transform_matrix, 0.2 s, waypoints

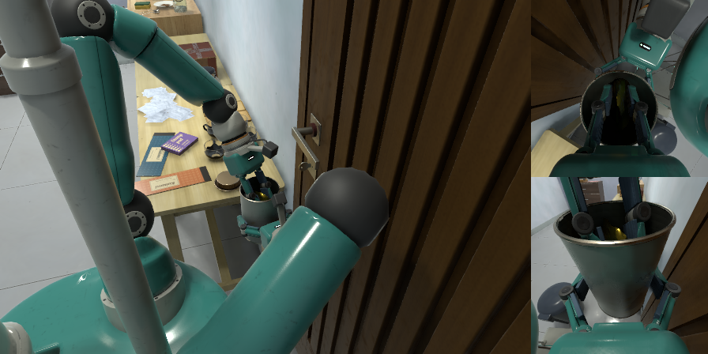R 342 237 153, -5 96 -26, 100 5 0, 85. L 346 221 202, 22 -47 -86, -90 -44 0, 24. Camera 125 -359 771, 28 73 -62, 93 -37 -1
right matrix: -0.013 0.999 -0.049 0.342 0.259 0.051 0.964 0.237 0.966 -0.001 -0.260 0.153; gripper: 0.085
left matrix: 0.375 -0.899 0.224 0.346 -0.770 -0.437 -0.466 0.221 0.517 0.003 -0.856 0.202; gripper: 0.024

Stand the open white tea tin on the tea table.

right matrix: -0.009 0.999 -0.052 0.342 0.260 0.053 0.964 0.238 0.966 -0.005 -0.260 0.154; gripper: 0.076
left matrix: 0.374 -0.900 0.225 0.346 -0.770 -0.437 -0.465 0.221 0.517 0.001 -0.856 0.209
